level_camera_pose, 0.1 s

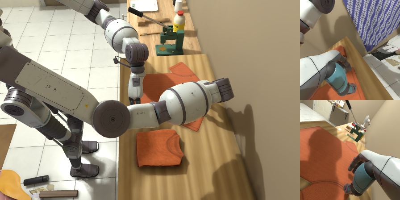R 245 882 661, 0 100 0, -7 0 100, 49, tips 21 23 153, 30 92 155, 6 93 155. L -70 875 639, 1 100 0, -7 0 100, 49, tips 22 -24 153, 30 -93 155, 6 -93 154. Base. Camera 922, 0 80 60, 100 0 0
R561720415500600500493500600049t500500500i500500500m500500500 L482719410501600500493500600049t500500500i500500500m500500500 B500500500

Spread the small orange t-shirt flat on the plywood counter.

R562722416500600500493500600049 L482720410m500500501
